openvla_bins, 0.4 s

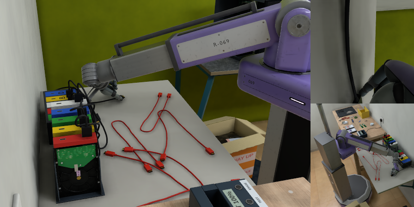R -152 -29 1429, 64 48 61, -50 -35 80, 12, tips 14 26 122, 15 69 123, 6 36 87, -9 31 78, -18 33 70. Base. Camera 604, 2 -90 -43

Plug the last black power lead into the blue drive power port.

128 128 128 128 128 128 0 128 133 128 128 123 127 128 128 128 128 128 128 128 128 128 128 128 128
